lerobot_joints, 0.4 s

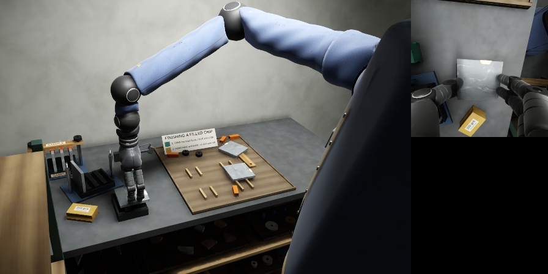R joints 96 28 -118 98 -65 2 15, 764 -130 929, -1 1 -100, -81 58 2, 71, tips 0 -46 177, 15 48 178, -15 48 178. Torso joints 830. Camera 96 611 1654, 42 -78 -46, -87 -49 5
{"j1.pos": 95.9, "j2.pos": 28.4, "j3.pos": -117.6, "j4.pos": 98.1, "j5.pos": -64.6, "j6.pos": 2.3, "j7.pos": 14.7, "grip.pos": 47, "thumb_x.pos": 0.0, "thumb_y.pos": -46.0, "thumb_z.pos": 176.5, "index_x.pos": 15.2, "index_y.pos": 47.8, "index_z.pos": 178.3, "middle_x.pos": -15.2, "middle_y.pos": 47.7, "middle_z.pos": 178.4, "t1.pos": 830.3}

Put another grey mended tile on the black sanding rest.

{"j1.pos": 95.4, "j2.pos": 28.0, "j3.pos": -118.1, "j4.pos": 97.6, "j5.pos": -63.6, "j6.pos": 1.7, "j7.pos": 14.6, "grip.pos": 37, "thumb_x.pos": 0.0, "thumb_y.pos": -16.5, "thumb_z.pos": 168.7, "index_x.pos": 15.2, "index_y.pos": 23.5, "index_z.pos": 174.1, "middle_x.pos": -15.2, "middle_y.pos": 22.5, "middle_z.pos": 174.1, "t1.pos": 827.7}
